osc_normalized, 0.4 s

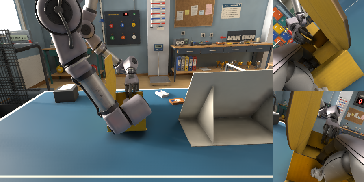R 31 -119 53, -20 45 -87, 34 86 37, 6, tips 18 43 124, 21 56 123, 5 71 125, -11 40 66, -27 38 60. L 102 94 50, -3 -23 -97, 24 94 -23, 34, tips 15 -23 124, 23 -72 125, 5 -72 125, -12 -41 58, -27 -37 58. Base. Camera -50 -731 401, 21 91 -35, 97 -24 -4

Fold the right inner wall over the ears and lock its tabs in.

[0.000, 0.000, 0.000, 0.000, 0.000, 0.000, 1.00, 0.000, 0.000, 0.000, 0.000, 0.000, 0.000, 0.000, 0.000, 0.000, 0.000, 0.000, 0.000, 0.000, 0.000, 0.000, 0.014, 0.046, 0.028, 0.215, -0.047, 0.001, 0.47, 0.000, -0.011, -0.002, -0.001, 0.012, -0.004, 0.000, 0.010, -0.004, 0.000, 0.000, 0.000, 0.000, -0.006, -0.005, 0.000, 0.000, 0.000]
